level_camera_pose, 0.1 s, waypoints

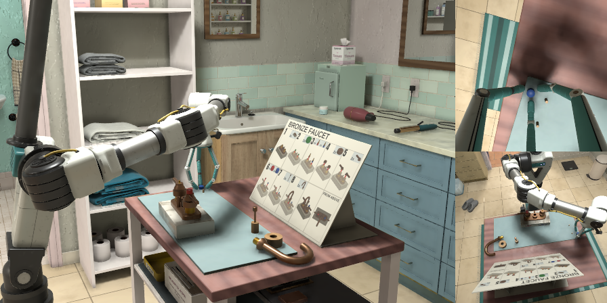R -97 558 1719, 0 100 0, 20 0 -98, 30, tips 0 -22 200, 19 10 200, -19 11 199. Base. Camera 581, 0 25 97, 100 1 0
R476639680500600500520500402030t500500500i500500500m500500500 B500500500

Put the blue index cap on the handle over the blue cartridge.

R476640680500600500520500402031m500500501
